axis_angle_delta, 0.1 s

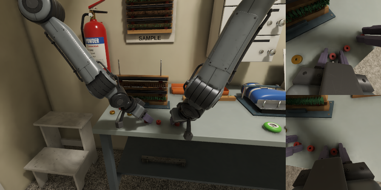R 55 -204 20, 65 18 -74, 26 -96 0, 36. L 62 -68 20, 47 -47 -74, -71 -71 0, 36. Base. Camera -514 -140 402, 90 14 -41, 14 -99 -3

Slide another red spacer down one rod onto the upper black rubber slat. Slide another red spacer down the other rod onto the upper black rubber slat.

right position: 0.0 0.0 0.0; rotation: 0.81 0.50 0.31 0.1; gripper: 1.2
left position: 0.0 0.0 0.0; rotation: 0.79 0.61 0.06 0.1; gripper: 1.2
